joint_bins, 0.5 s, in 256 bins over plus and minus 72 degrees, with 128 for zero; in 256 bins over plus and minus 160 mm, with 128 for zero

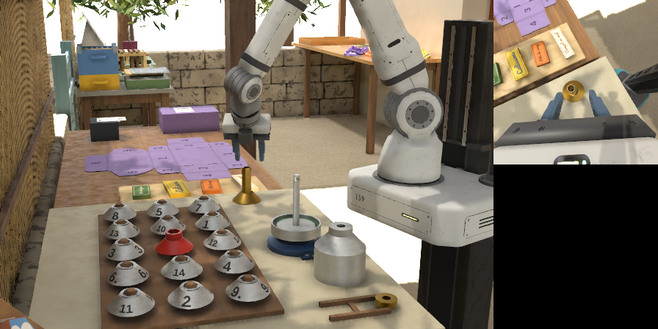R joints 31 20 130 -44 45 -45, 325 -284 118, -32 -38 -87, -77 64 0, 50. Torso joints 509. Camera 1128 961 511, -52 -81 -27, -84 54 -1

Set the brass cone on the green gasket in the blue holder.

133 132 127 121 123 129 116 128
